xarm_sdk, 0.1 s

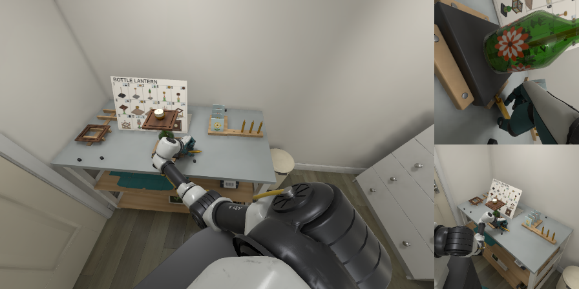R 551 -318 736, -28 -46 -84, 85 -53 0, 16, tips 15 25 124, 15 68 125, 6 44 75, -10 41 66, -21 39 60. Base. Head -41 46. Camera 85 -56 1401, 47 -46 -75, -66 -75 4
arm.set_servo_cartesian([551.1, -318.2, 736.0, 179.8, 32.4, 58.1])
arm.set_gripper_position(141)
arm.move_thumb(15.0, 25.0, 124.5)
arm.move_index(15.2, 67.9, 125.4)
arm.move_middle(6.2, 44.0, 74.6)
arm.move_ring(-9.6, 40.6, 66.1)
arm.move_little(-21.3, 38.9, 59.5)
base.move(0.0, 0.0, 0.0)
head.move(-41.1, 45.9)

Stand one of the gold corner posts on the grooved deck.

arm.set_servo_cartesian([550.9, -318.4, 735.8, 179.7, 32.3, 58.1])
arm.set_gripper_position(93)
arm.move_thumb(15.0, 31.0, 124.5)
arm.move_index(15.2, 62.9, 125.5)
arm.move_middle(6.2, 43.9, 74.6)
arm.move_ring(-9.7, 40.6, 66.2)
arm.move_little(-21.1, 39.3, 59.3)
base.move(0.0, -0.3, 0.0)
